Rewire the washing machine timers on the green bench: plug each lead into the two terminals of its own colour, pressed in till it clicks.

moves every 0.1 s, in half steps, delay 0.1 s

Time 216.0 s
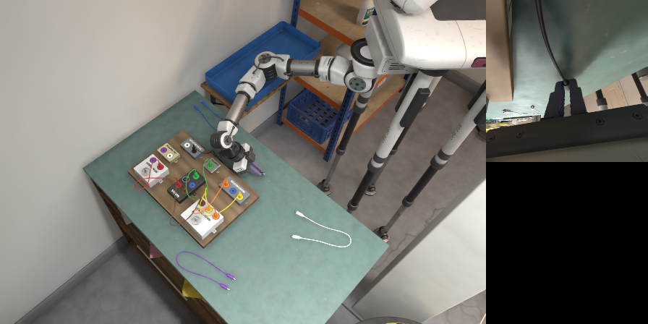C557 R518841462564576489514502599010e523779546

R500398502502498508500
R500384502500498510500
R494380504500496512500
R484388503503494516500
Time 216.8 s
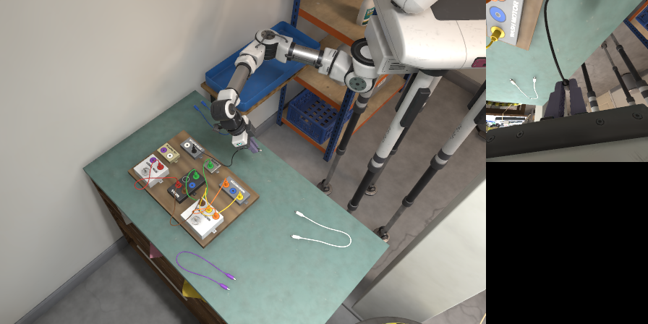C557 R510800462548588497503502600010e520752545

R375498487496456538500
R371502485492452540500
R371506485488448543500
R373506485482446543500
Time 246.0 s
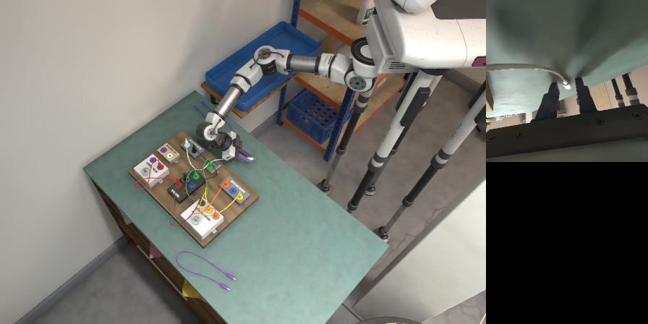C557 R508843480571571497504501600028e522774547

hold
hold
hold
hold
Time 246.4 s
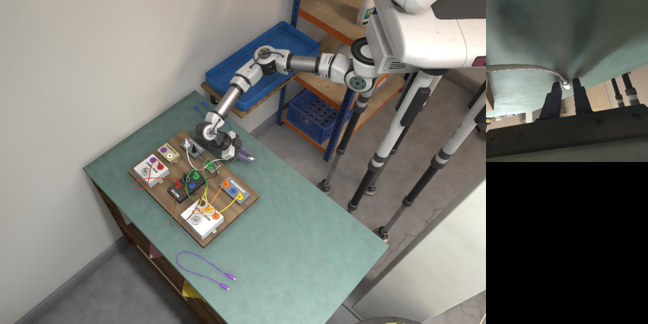C557 R508843480571571497504501600012e522773547

R500498500
R500488500
R500472500
R500444500500500504500
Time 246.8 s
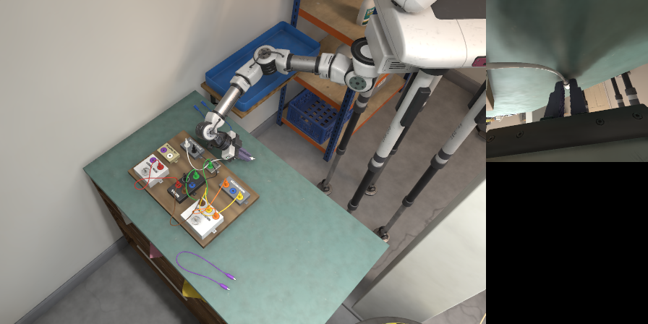C557 R508842480571571497504501600010e522773547

R500418502500500506500
R502396502500500508500
R500382500500498510500
R490380500500496512500
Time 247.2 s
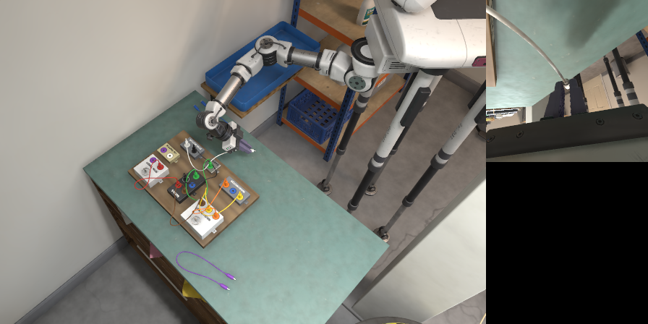C557 R508826480567574497504501600010e522763551

R476392499501494516500
R448416498501488520500e497418474
R422440495499480524500e490428454
R398466492497474530500e486458445
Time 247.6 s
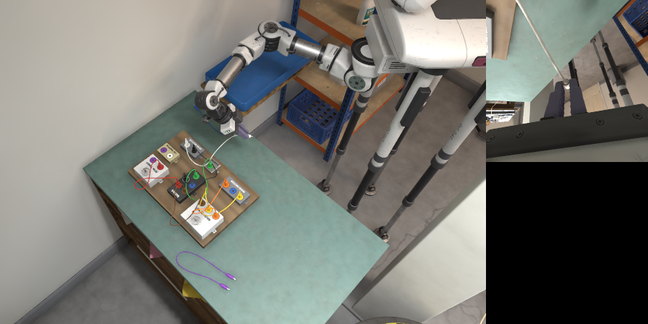C557 R502802480558582500498501600010e523746551

R378488493495470534500e484480441
R368500493494468538500
R366504494490466540500
R364506494486462543500
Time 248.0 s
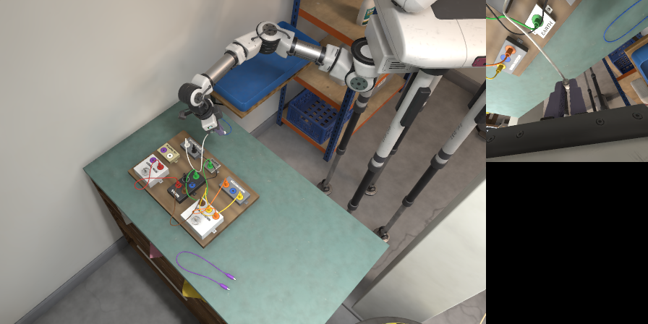C557 R477798478536593507477501597010e520740538

R364506494482458545500
R370506493478456547500
R378506495472454547500
R392506496466452545500
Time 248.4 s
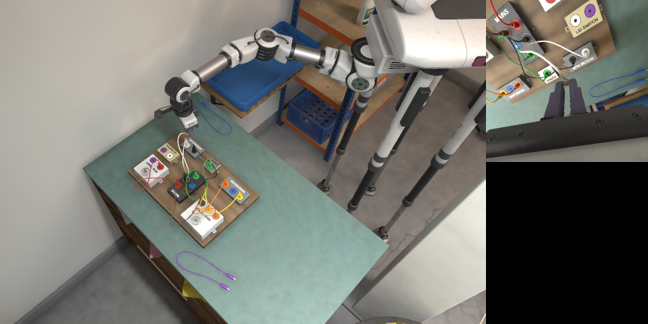C557 R452798477508600503452501588010e518741532

R410506496462452544500
R438506497460452538500
R464510499457454534500
R488524500457458528500
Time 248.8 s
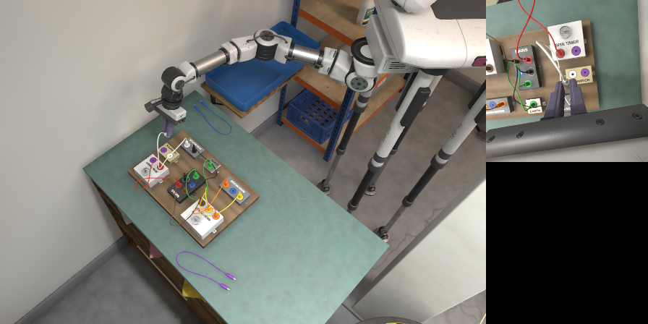C557 R431799476480595475424501565010e519749540

R502542502461462522500
R504570500469470515500
R504590500476478511500
R502592500484486507500
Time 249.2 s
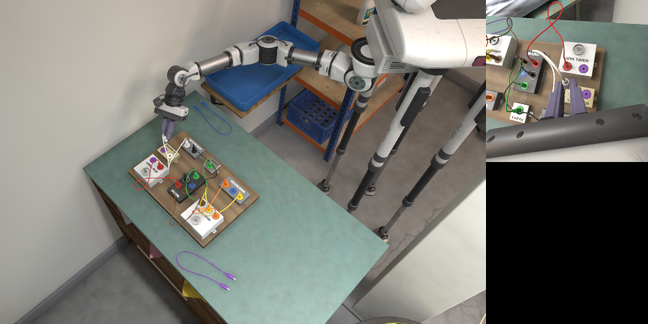C557 R428808476477577440407500537010e523767551

R500580500490492502500
R500556498
R500532498
R500514500
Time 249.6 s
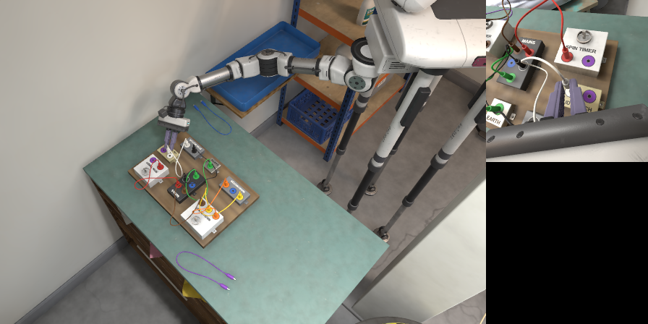C557 R429825476479571432405500530010e525780550

hold
hold
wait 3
R500502502
R500504502
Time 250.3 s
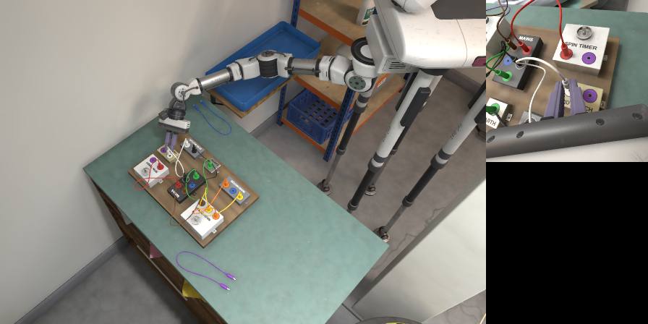C557 R429827476479571433405500530010e525780549

R500504500
hold
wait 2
R500502502
R500504506
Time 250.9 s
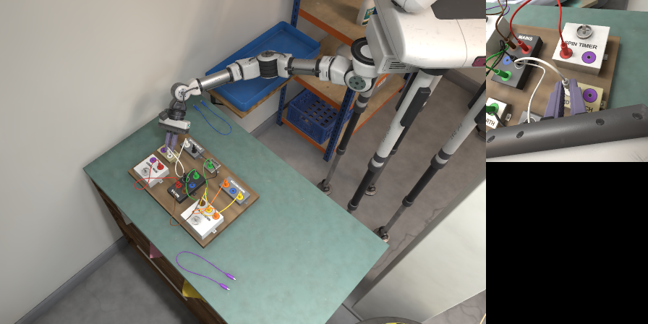C557 R429827476479571433405500530010e525781549

R500506506
R500510502
R500512500
R500512500
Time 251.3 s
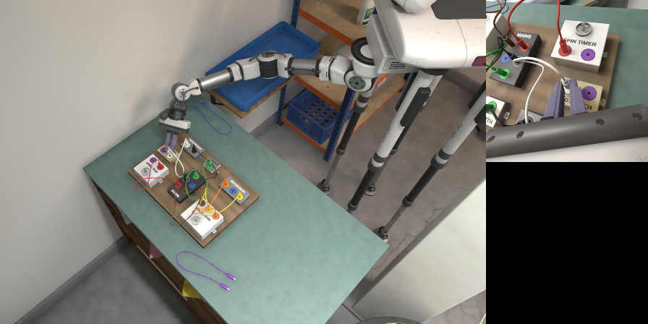C557 R429829477479571433405500530010e525781549

R500512500
R500514500
R500516500
R500520500
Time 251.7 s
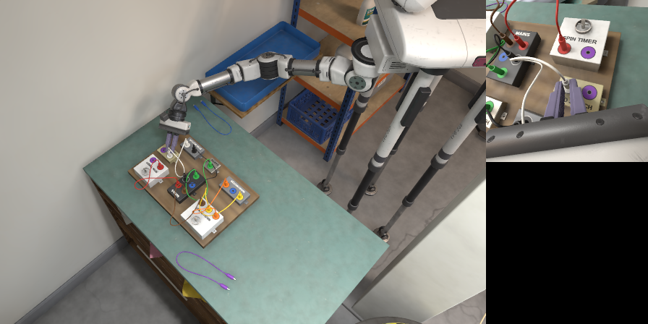C557 R429830477479570432405500530010e525782549

R500524498502500500500
R500528498
R500530498
R500530498
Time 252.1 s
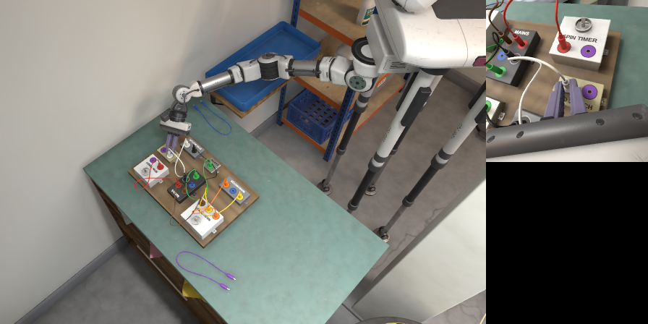C557 R429832477478570432405500530010e526784549

R500534500
R500538500
R500540500
R498504498502500498500
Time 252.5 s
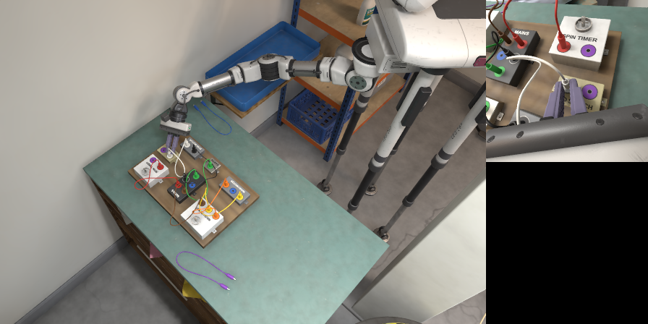C557 R429832477478568431405499530011e526785549

R498498498504500498500
hold
hold
hold
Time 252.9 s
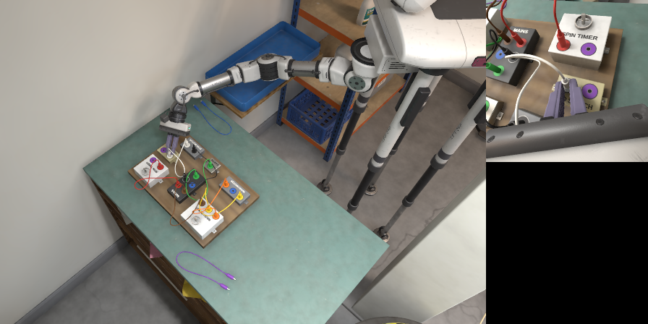C557 R429833477479570431404500530010e525784549

hold
R500500500500500500500
hold
hold
hold
R500500500500500500511
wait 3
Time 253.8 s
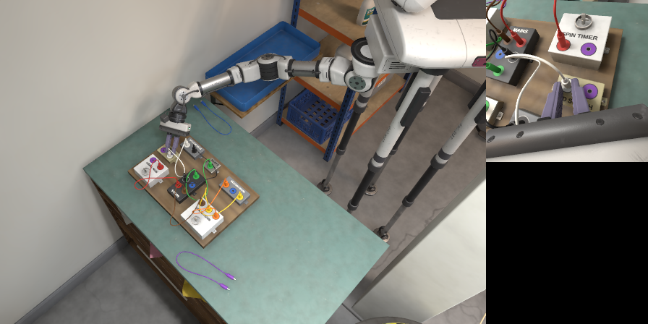C557 R429833477479570432404500530021e525784549

hold
R502494506
R504484512502500500500
R507464520508500498500
R509444526514500497500
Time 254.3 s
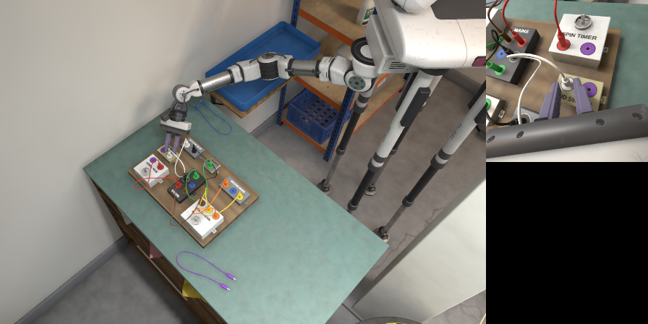C557 R429831478479570432405500530021e526783550

R509420528524500493500
R511402526534498489507
R519398523543494486500
R531408527547490486500
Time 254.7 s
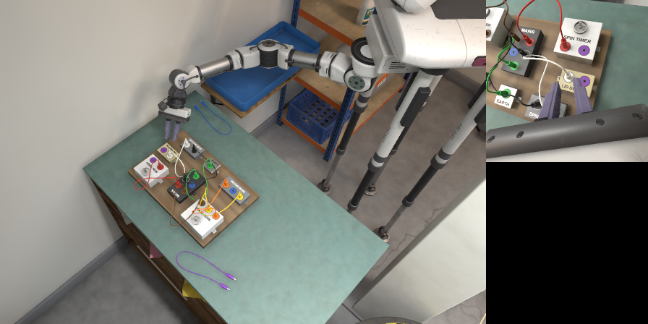C557 R431815484483582445404500529021e524768553

R550432542546482490500
R569458561542472492500
R579480579538466494500
R584496593534462497500
